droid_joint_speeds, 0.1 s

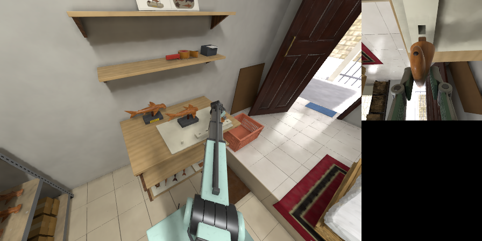R joints 43 86 141 141 -31 -62 56, 594 -643 140, 0 -61 -79, 100 1 0, 26. Torso joints 680. Base. Camera 28 130 877, 65 -36 -67, -48 -88 0

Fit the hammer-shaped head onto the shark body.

[0.02, 0.02, -0.001, -0.001, 0.19, 0.05, -0.12, 1.00, 0.001, 0.000, 0.000, 0.00]
